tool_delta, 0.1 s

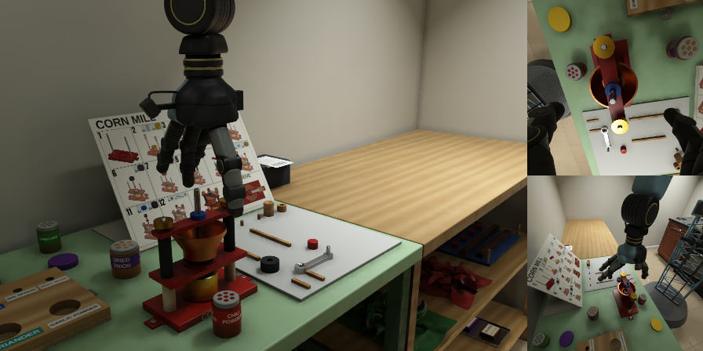R -91 234 738, 0 100 0, -54 0 84, 142, tips 0 -84 176, 30 124 157, 0 81 179, -30 124 157. Camera 431, 0 28 96, 100 1 0

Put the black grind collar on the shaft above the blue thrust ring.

R461506495500500478482t500509500i500501500m500490500
